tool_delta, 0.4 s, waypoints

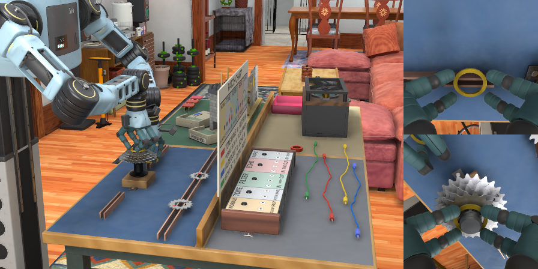R -197 559 1676, 0 100 0, 73 0 -69, 24, tips 18 -20 110, 19 20 109, -19 20 109, -19 -20 110. L -172 646 1829, 0 100 1, -22 1 -97, 38, tips 19 27 112, 19 -27 112, -19 -27 113, -19 27 112. Base. Camera 1482, 0 29 96, 100 1 0

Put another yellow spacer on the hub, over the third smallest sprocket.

R500500501500501500485t500506497i500488491m500489495r500512491 L500501504499501500499t500499499i500502498m500501498r500499498 B500501500
